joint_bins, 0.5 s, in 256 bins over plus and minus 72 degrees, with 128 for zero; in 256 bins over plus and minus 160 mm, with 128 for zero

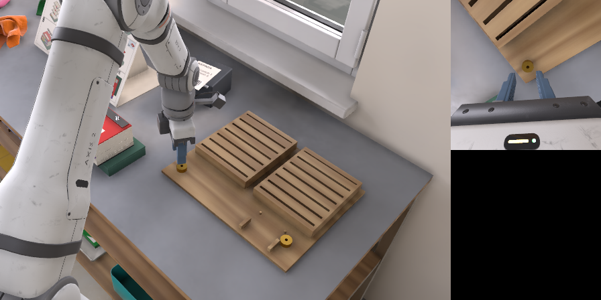R joints -18 42 104 0 34 -123, 570 167 63, 0 0 -100, -63 -78 0, 36. Torso joints 480. Camera -30 -309 826, 62 36 -70, 56 -83 6

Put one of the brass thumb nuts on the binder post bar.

129 130 128 128 126 124 84 128
